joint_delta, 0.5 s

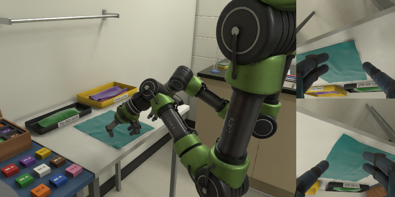R joints -20 -2 123 -36 -86 -97, 530 -120 76, 44 23 -87, -47 88 -1, 59, tips 0 -39 145, 12 37 146, -12 37 146. L joints -23 -1 122 -37 -87 -94, 531 96 77, 44 -24 -86, 48 88 1, 59, tips 0 39 145, 12 -38 146, -12 -38 146. Torso joints 610. Base. Camera -16 733 549, 52 -77 -37, -82 -57 2

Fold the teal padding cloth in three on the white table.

R484481503495597348503t500499500i500502500m500502500 L482484499489596352508t500504500i500496500m500496500
